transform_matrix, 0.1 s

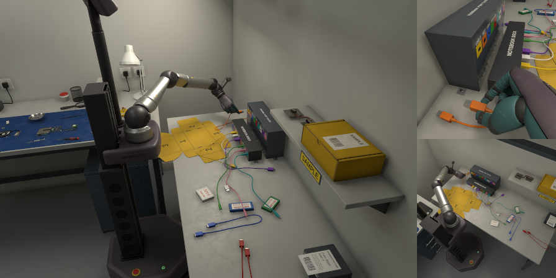R 650 364 926, 62 0 -79, 0 -100 0, 4, tips 16 33 124, 16 59 126, 7 45 65, -10 42 58, -22 41 53. Base. Camera 201 -1341 1819, 13 84 -53, 98 -17 -4
matrix: 0.787 -0.003 0.617 0.650 -0.004 -1.000 0.000 0.364 0.617 -0.003 -0.787 0.926; gripper: 0.004; thumb: 0.016 0.033 0.124; index: 0.016 0.059 0.126; middle: 0.007 0.045 0.065; ring: -0.010 0.042 0.058; little: -0.022 0.041 0.053
base: 0.000 0.000 0.000

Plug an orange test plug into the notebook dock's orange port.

matrix: 0.788 -0.004 0.616 0.619 -0.004 -1.000 -0.002 0.323 0.616 -0.001 -0.788 0.944; gripper: 0.000; thumb: 0.017 0.039 0.123; index: 0.017 0.052 0.124; little: -0.021 0.041 0.052
